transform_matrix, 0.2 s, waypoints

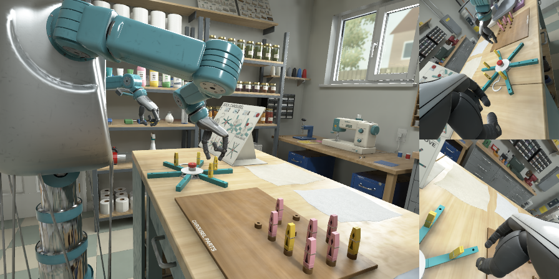R 429 -236 105, -2 3 -100, 77 -64 -3, 13, tips 15 28 124, 15 67 126, 6 44 74. L 377 164 154, 0 0 -100, -50 87 0, 6, tips 17 -31 107, 18 -62 108, 6 -44 74. Base. Camera -95 -855 316, 62 76 -19, 78 -62 5
right matrix: 0.642 0.767 -0.021 0.429 0.767 -0.641 0.026 -0.236 0.006 -0.033 -0.999 0.105; gripper: 0.013; thumb: 0.015 0.028 0.124; index: 0.015 0.067 0.126; middle: 0.006 0.044 0.074
left matrix: -0.866 -0.499 -0.004 0.377 -0.499 0.866 0.000 0.164 0.004 0.002 -1.000 0.154; gripper: 0.006; thumb: 0.017 -0.031 0.107; index: 0.018 -0.062 0.108; middle: 0.006 -0.044 0.074
base: 0.000 0.000 0.000

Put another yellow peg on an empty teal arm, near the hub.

right matrix: 0.594 0.804 -0.028 0.412 0.805 -0.593 0.017 -0.294 -0.003 -0.033 -0.999 0.104; index: 0.015 0.066 0.126; middle: 0.007 0.044 0.073
left matrix: -0.866 -0.499 -0.005 0.377 -0.499 0.866 0.001 0.164 0.003 0.003 -1.000 0.153; gripper: 0.007
